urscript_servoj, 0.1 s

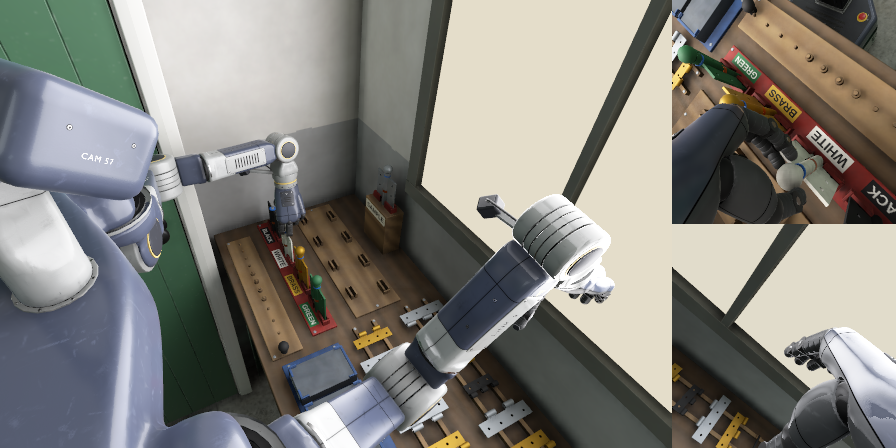R joints -10 67 15 87 -15 -115 -11, 581 -198 1259, 0 0 -100, 100 0 0, 96, tips 15 -12 123, 21 106 124, 4 106 125, -13 107 122, -28 104 102. L joints 65 74 -87 61 86 -91 -114, 469 464 991, 15 38 -91, 33 85 41, 26, tips 16 -25 124, 25 -66 125, 7 -66 125, -10 -43 56, -22 -42 51. Torso joints 709. Base. Camera 111 -338 1749, 42 63 -66, 83 -55 0
servoj([-0.1742, 1.1775, 0.2545, 1.5171, -0.2571, -2.0046, -0.1954]) # right
rq_move(0) # right
set_thumb([0.015, -0.012, 0.123]) # right
set_index([0.021, 0.106, 0.124]) # right
set_middle([0.004, 0.106, 0.125]) # right
set_ring([-0.013, 0.107, 0.122]) # right
set_little([-0.028, 0.104, 0.102]) # right
servoj([1.1264, 1.2943, -1.5104, 1.0712, 1.5049, -1.5810, -1.9962]) # left
rq_move(186) # left
set_thumb([0.016, -0.025, 0.124]) # left
set_index([0.025, -0.066, 0.125]) # left
set_middle([0.007, -0.066, 0.125]) # left
set_ring([-0.010, -0.043, 0.056]) # left
set_little([-0.022, -0.042, 0.051]) # left
set_torso([0.709])
set_base([0.000, 0.000, 0.0000])

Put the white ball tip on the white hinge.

servoj([-0.1743, 1.1761, 0.2548, 1.5187, -0.2569, -2.0044, -0.1956]) # right
servoj([1.1503, 1.2755, -1.4833, 1.0775, 1.4971, -1.4989, -1.5501]) # left
rq_move(170) # left
set_thumb([0.016, -0.023, 0.124]) # left
set_index([0.024, -0.070, 0.125]) # left
set_middle([0.007, -0.070, 0.125]) # left
set_ring([-0.010, -0.042, 0.059]) # left
set_little([-0.022, -0.041, 0.054]) # left
